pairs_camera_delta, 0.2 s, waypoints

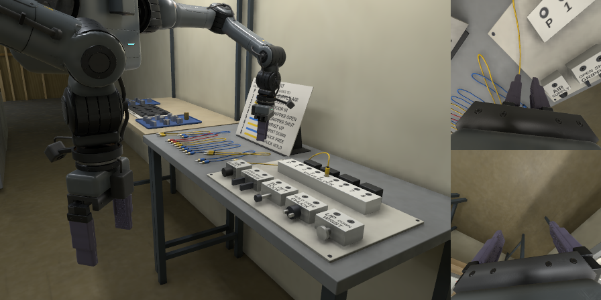R -188 139 544, -1 95 30, 23 -29 93, 94. L 134 -49 1264, -8 94 33, -36 28 -89, 22. Base. Camera 456, 1 -95 -30

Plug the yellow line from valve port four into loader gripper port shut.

R: position x=+0 y=+0 z=+0 | L: position x=-25 y=+6 z=+23 rotation rx=+3.7 ry=+0.5 rz=+8.6 | base forward=+0 left=+0 turn_left=+0.0
